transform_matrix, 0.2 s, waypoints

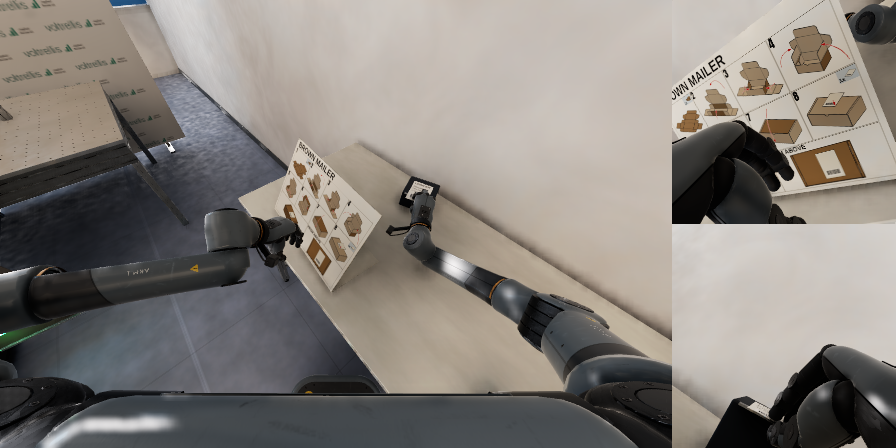R 714 -294 81, 80 -16 -57, 52 -29 80, 3, tips 17 37 124, 24 53 125, 6 58 125, -13 40 66. L 454 129 153, 0 -1 -100, -87 50 0, 36, tips 16 -20 124, 26 -73 125, 6 -73 124, -15 -73 121. Base. Head 0 51. Camera 125 1 672, 63 0 -78, 0 -100 0
right matrix: 0.299 0.517 0.802 0.714 0.942 -0.293 -0.162 -0.294 0.152 0.804 -0.575 0.081; gripper: 0.003; thumb: 0.017 0.037 0.124; index: 0.024 0.053 0.125; middle: 0.006 0.058 0.125; ring: -0.013 0.040 0.066
left matrix: -0.501 -0.866 -0.002 0.454 -0.865 0.501 -0.010 0.129 0.009 -0.003 -1.000 0.153; gripper: 0.036; thumb: 0.016 -0.020 0.124; index: 0.026 -0.073 0.125; middle: 0.006 -0.073 0.124; ring: -0.015 -0.073 0.121
base: 0.000 0.000 0.000
head: 0.002 0.894

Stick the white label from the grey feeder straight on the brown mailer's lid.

right matrix: 0.299 0.519 0.801 0.715 0.942 -0.294 -0.162 -0.294 0.152 0.803 -0.577 0.080; gripper: 0.000; thumb: 0.018 0.049 0.119; index: 0.023 0.045 0.122; middle: 0.006 0.051 0.122; ring: -0.013 0.040 0.064
left matrix: -0.501 -0.866 -0.002 0.454 -0.865 0.501 -0.010 0.128 0.009 -0.003 -1.000 0.153; gripper: 0.037; middle: 0.006 -0.074 0.125
head: -0.001 0.894
